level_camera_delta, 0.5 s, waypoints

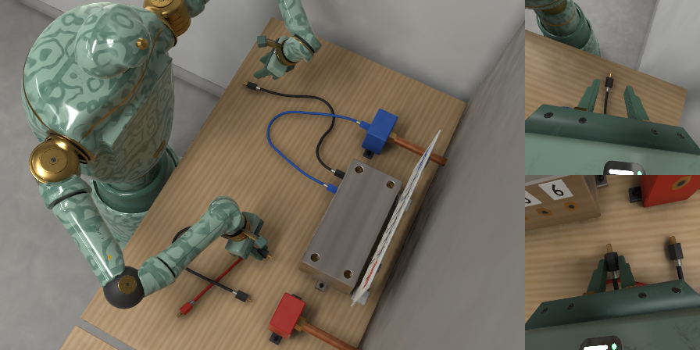R 30 1544 416, 44 88 -21, -41 -1 -91, 21. L 30 1465 940, -51 84 19, 35 0 94, 44. Base. Camera 2415, 2 92 38, 100 -2 0

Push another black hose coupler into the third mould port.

R558418577500504500479 L500500500 B500500500
